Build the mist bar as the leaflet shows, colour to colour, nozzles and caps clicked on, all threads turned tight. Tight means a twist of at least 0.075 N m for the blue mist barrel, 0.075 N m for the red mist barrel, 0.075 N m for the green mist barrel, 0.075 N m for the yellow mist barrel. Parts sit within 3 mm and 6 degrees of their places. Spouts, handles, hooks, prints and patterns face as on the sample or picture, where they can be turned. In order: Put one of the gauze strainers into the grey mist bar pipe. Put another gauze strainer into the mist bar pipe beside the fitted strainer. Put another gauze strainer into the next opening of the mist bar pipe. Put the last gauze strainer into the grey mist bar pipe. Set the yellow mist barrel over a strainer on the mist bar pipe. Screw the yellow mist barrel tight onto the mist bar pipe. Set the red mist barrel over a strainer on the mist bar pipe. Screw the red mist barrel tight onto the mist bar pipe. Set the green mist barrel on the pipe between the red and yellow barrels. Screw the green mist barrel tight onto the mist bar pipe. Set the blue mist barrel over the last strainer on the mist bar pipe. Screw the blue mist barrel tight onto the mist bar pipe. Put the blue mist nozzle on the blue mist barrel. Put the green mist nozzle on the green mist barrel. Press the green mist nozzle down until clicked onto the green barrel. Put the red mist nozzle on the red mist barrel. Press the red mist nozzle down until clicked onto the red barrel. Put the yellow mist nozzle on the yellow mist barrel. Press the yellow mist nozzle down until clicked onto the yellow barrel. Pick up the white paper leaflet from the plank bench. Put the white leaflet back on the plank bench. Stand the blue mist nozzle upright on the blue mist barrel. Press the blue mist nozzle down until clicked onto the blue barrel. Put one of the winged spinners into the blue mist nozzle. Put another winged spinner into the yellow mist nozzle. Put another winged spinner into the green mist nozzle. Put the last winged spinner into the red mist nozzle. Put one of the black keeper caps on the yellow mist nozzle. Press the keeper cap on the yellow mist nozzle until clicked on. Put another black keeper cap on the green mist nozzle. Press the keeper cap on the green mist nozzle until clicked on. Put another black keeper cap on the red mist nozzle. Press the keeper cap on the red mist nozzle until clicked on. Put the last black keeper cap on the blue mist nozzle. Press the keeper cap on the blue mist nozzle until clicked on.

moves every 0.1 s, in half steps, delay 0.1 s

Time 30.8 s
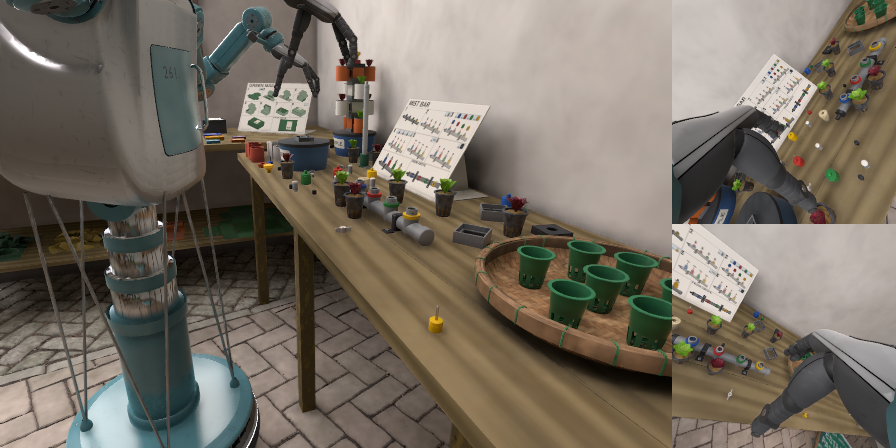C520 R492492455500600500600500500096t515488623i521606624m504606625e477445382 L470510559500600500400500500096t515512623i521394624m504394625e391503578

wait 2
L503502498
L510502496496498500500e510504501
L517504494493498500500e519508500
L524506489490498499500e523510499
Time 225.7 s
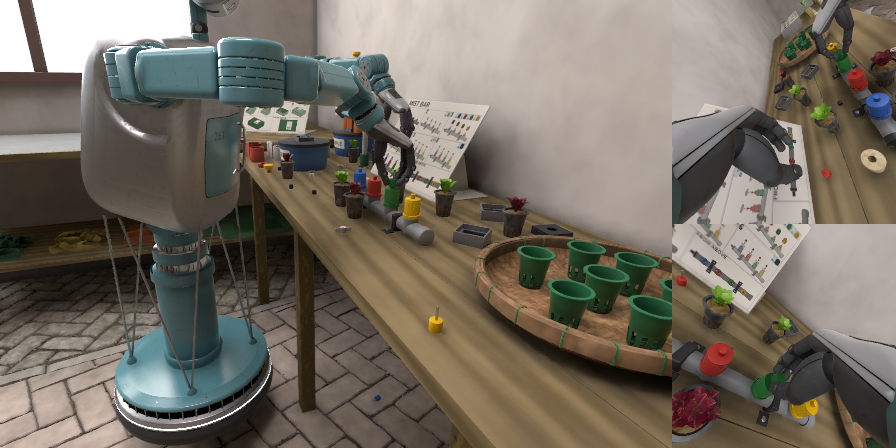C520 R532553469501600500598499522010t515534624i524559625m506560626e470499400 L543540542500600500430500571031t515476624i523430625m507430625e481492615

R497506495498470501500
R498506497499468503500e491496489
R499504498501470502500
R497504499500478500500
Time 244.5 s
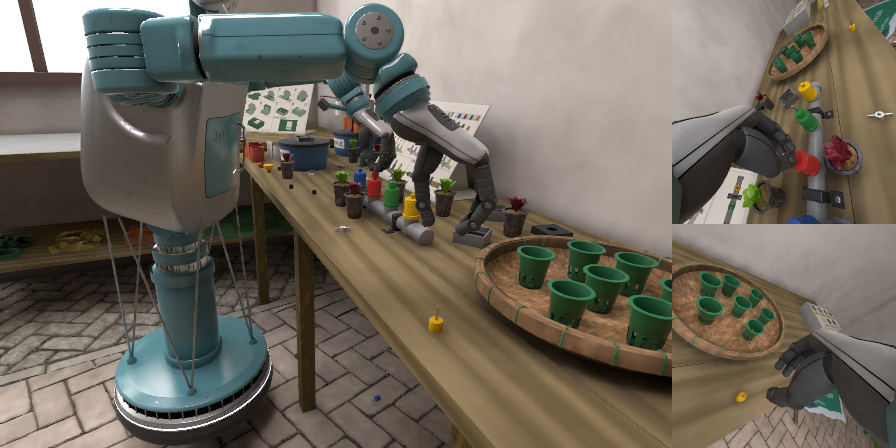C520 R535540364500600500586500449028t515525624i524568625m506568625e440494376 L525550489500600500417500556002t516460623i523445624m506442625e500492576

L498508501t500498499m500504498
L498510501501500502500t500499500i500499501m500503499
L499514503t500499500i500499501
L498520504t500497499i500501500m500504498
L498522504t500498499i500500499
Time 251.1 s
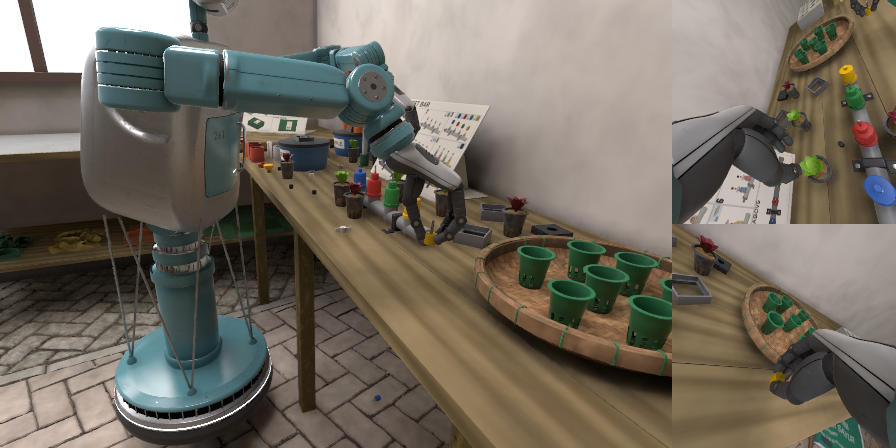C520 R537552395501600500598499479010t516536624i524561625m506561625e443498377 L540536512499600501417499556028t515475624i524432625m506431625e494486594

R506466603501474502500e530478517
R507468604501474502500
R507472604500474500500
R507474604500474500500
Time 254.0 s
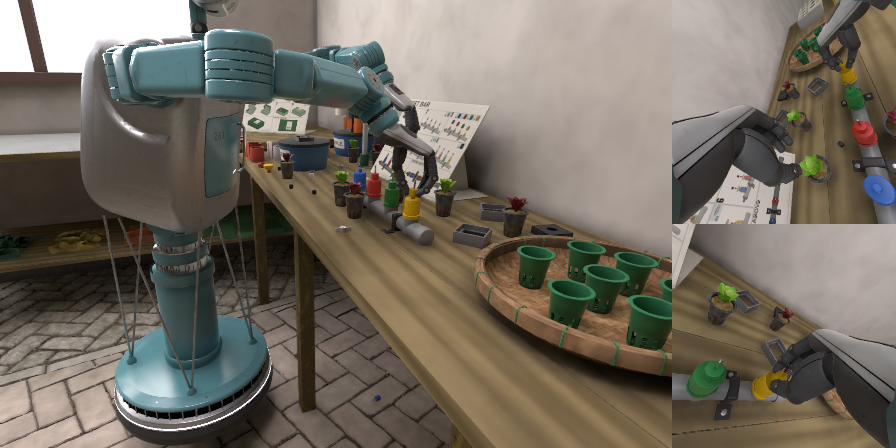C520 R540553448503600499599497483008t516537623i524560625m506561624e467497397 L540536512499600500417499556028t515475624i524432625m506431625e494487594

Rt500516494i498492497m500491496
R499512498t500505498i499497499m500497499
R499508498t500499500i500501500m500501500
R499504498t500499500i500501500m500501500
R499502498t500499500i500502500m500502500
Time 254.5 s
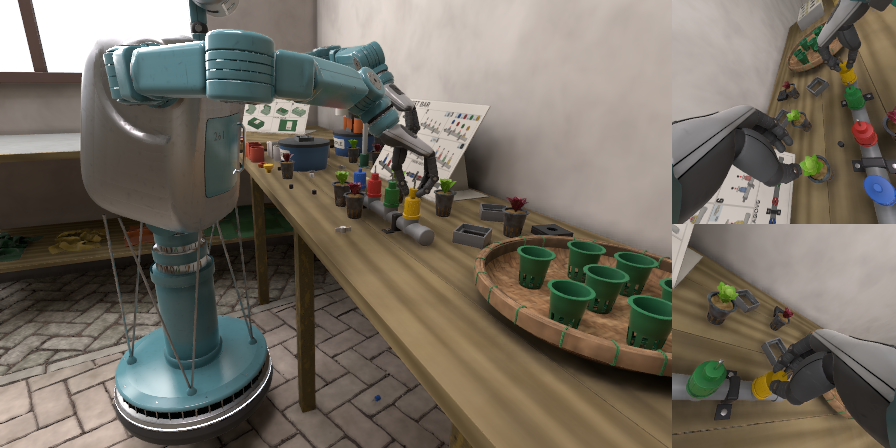C520 R540554448502600498599498483012t516535623i525561625m506562625e467497397 L540536512499600500417499556028t515475624i524432625m506431625e494487594

Rt500498500i500502500m500502500
R500496500t500497500i500503500m500503500
R502492499501494502500
R504486500504488502500m500500499
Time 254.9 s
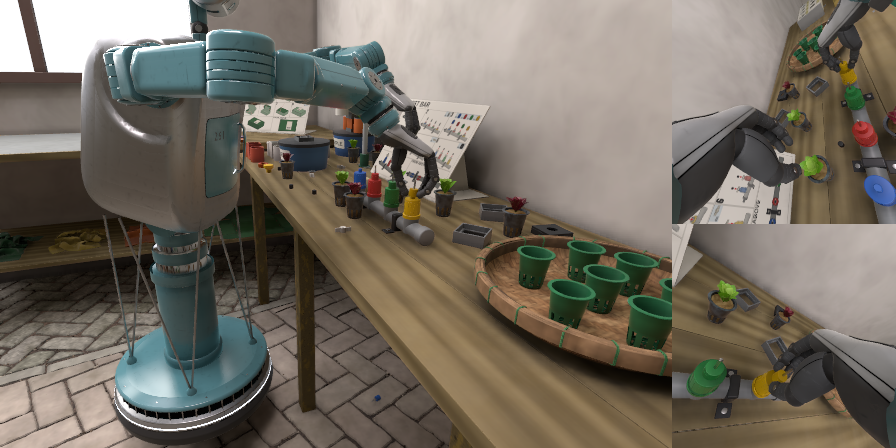C520 R540554448501600498599499483016t516533623i525564625m506564625e467497397 L540536512499600501417499556028t515475624i524432625m506431625e494487594

R504484500504486502500t500497500m500499500
R502484499503488501500t499497501i499500500m500500501
R500490500500492500500t499497501
hold
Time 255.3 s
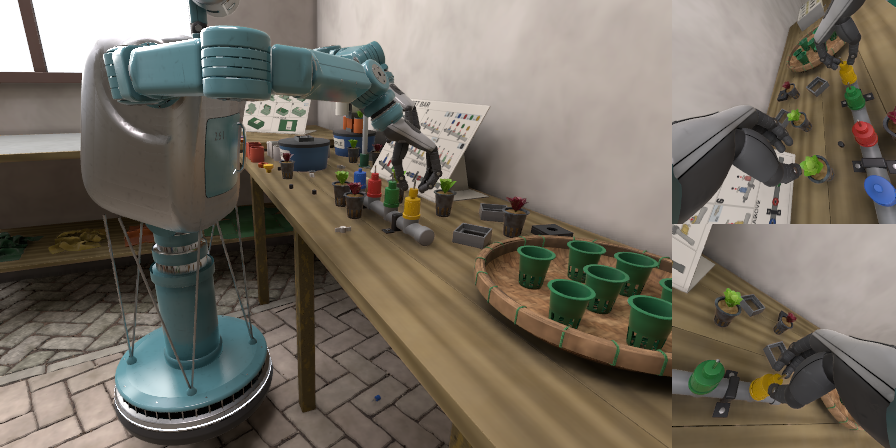C520 R540550448500600501600500493021t516529624i524565625m506565625e466496395 L541536512499600500417499556028t515475624i524432625m506431625e494487594

hold
Rt500499500
Rt500503500i500498500m500497500
Rt500505500i500496500m500495500
Rt500505500m500495500
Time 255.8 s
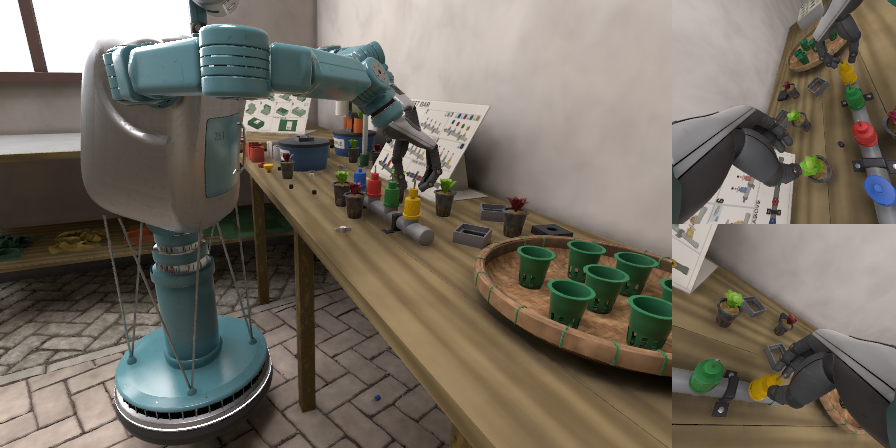C520 R540550448500600500600500493019t515530624i524564625m506564625e466496396 L540536512499600501417499556028t515475624i524432625m506431625e494487594

Rt500505500i500496500m500495500
Ri500496500
Rt500503499i500499500m500499499
Rt500505498i500499499m500498498
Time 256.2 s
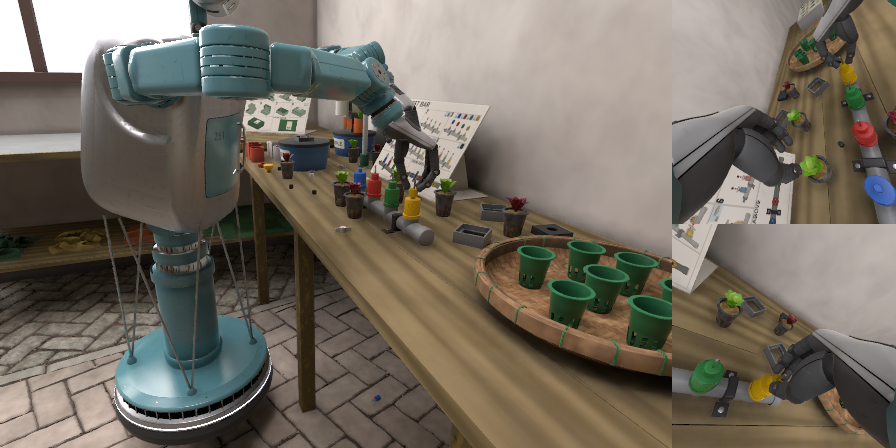C520 R541550448500600500600500493009t516535624i524559625m506559626e466496396 L541536512499600501417499556028t515475624i524432625m506431625e494487594

hold
hold
Rt500503499m500497499
Rt500504499i500499500m500496499
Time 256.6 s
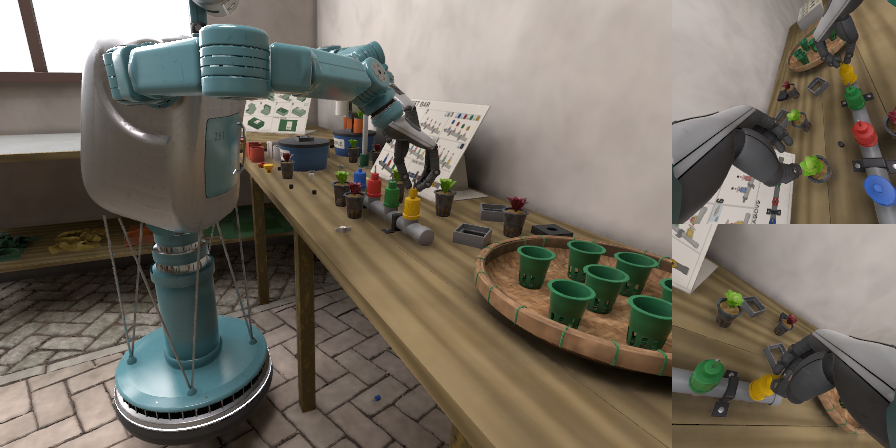C520 R540550448500600500600500493006t516538623i524559624m506559625e466496396 L540536512499600501417499556028t515475624i524432625m506431625e494487594

Rt500504499
Rt500504499i499498500m500496499
Rt500505498m500495498
Rt500506498i499498499
R500504500i500498499m500494497
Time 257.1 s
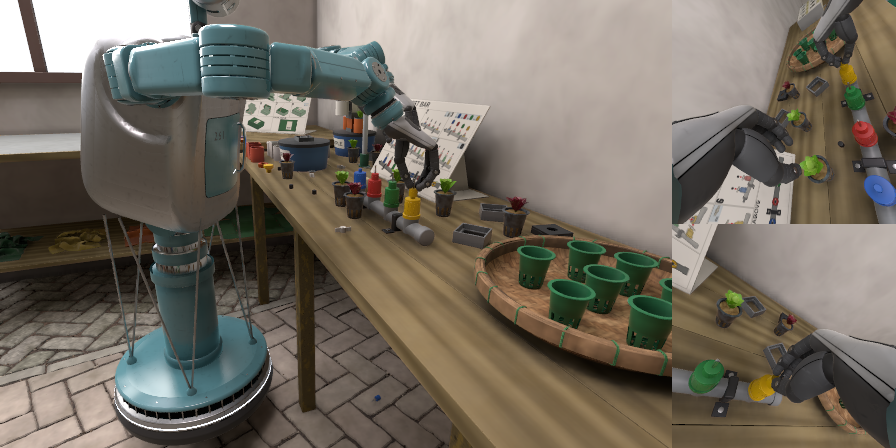C520 R540550448500600500600500493002t516541622i523557624m506559625e466496396 L540536512499600501417499556028t515475624i524432625m506431625e494487594

R500506500t501507497
R499508498t501508497i500498499m499493497
R499512498t501509497
R499516498i499497499m499492497
R499522498t501510496i499496499m500492496
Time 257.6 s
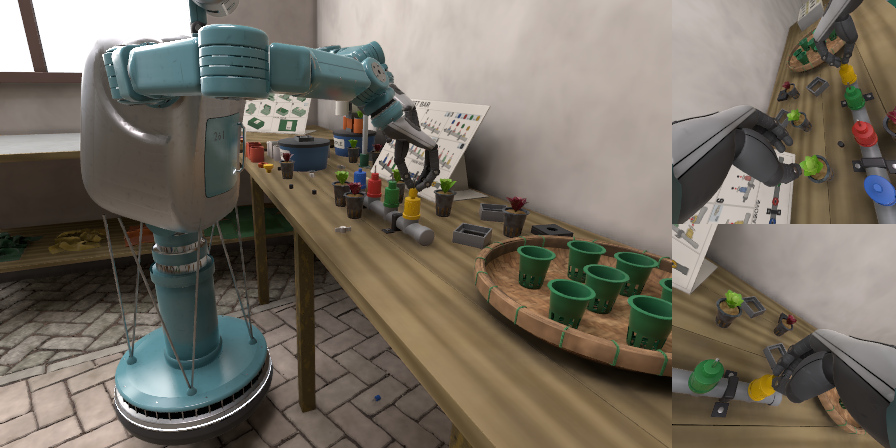C520 R540550448501600500600499493001t516541622i523556624m506559625e466496395 L540536512499600500417499556028t515475624i524432625m506431625e494487594

hold
hold
R498524497506500501500m500492497
R497526495510500501500
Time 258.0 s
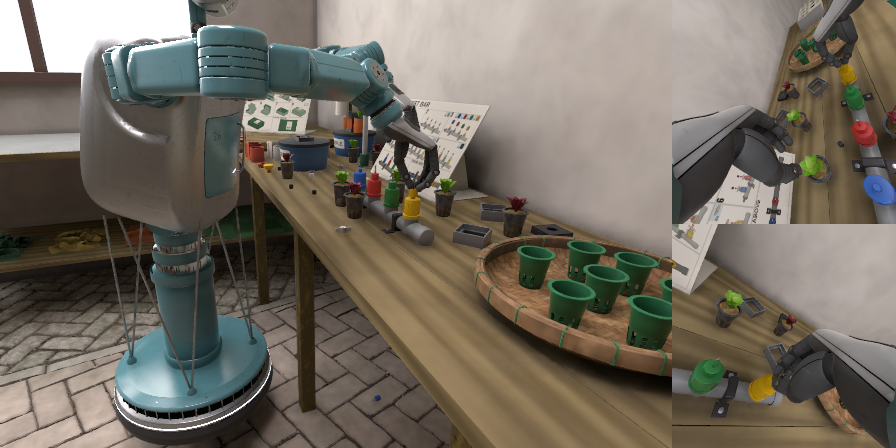C520 R540550448501600501600499493001t516541622i523556624m506559625e465496395 L540536512499600500417499556028t515475624i524432625m506431625e494487594

R497530495511500502500
R497534495508500502500
R497538495505500504500
R498540497503500505500
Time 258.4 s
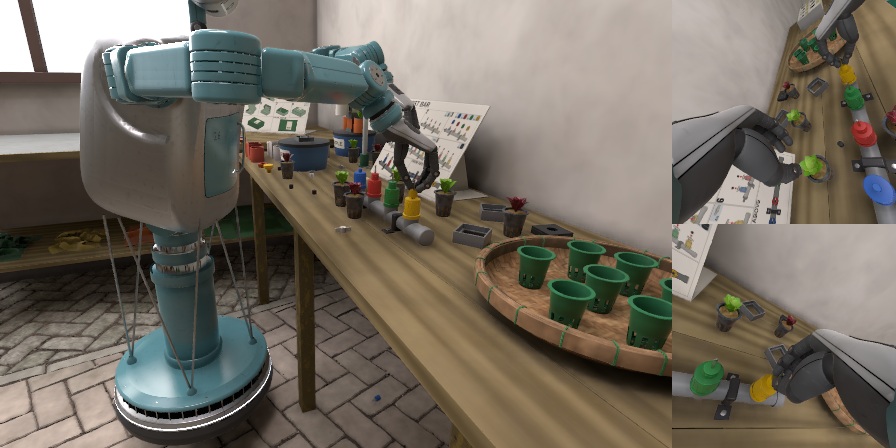C520 R540551448502600508600498493001t516542622i523557624m506559625e463498393 L540536512499600500417499556028t515475624i524432625m506431625e494487594

R498534497502500503500
hold
L504502500
hold
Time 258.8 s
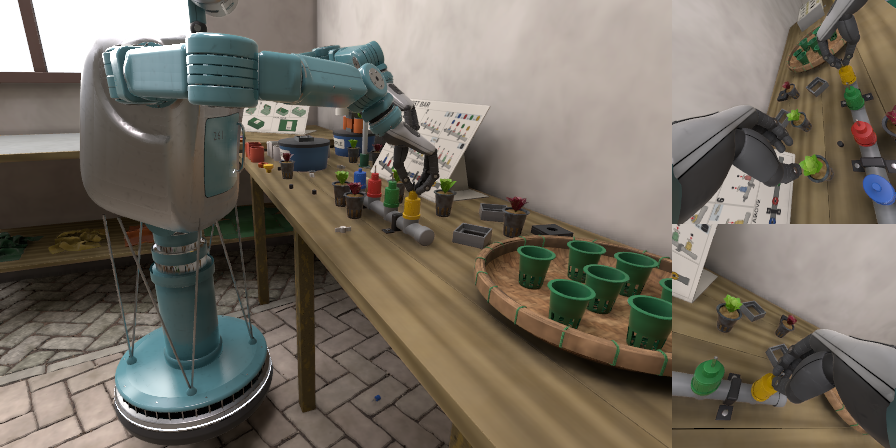C520 R540552447502599510600498493001t516542622i523557624m506559625e463499392 L540536512499600500417499556028t515475624i524432625m506431625e494487594

R497532499 L499502503t500502500i500498500m500498500
R500524500496500505500t500503499i500500499m500496498 L477500527500496500500
R501516502495500503500t499491502i500508501m500505499 L450498551500492500500
R501510502495500503500t499483503i501513502m500511500 L431498567500492500500
R501504502494500502500t499481503i501513502m500511501 L426498571500492500500
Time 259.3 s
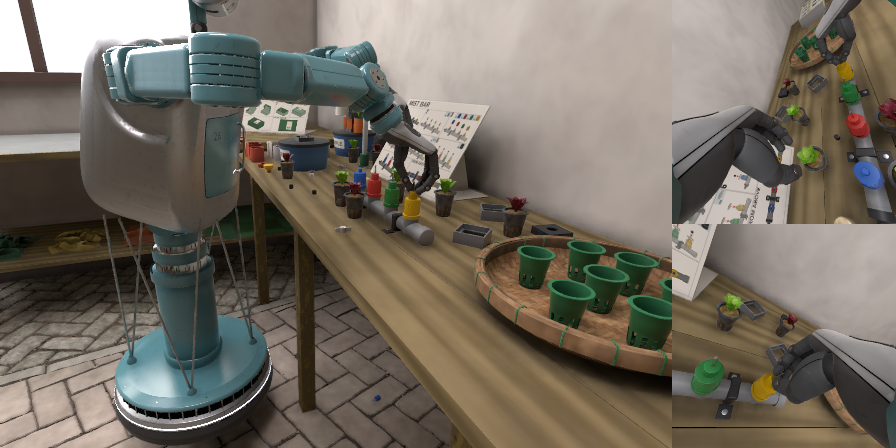C520 R540552448501600508600499493003t516541621i523558624m507560624e464498393 L534536518500600500415500553032t515477624i524430625m506430625e491487601

R499500503494500502500t499480503 L430498568500490500500e445498570
R500488504493500500500t500492501i500502500 L437498561501492502500
R501478502t500499500 L460498537501496502500
R499470498t500502500
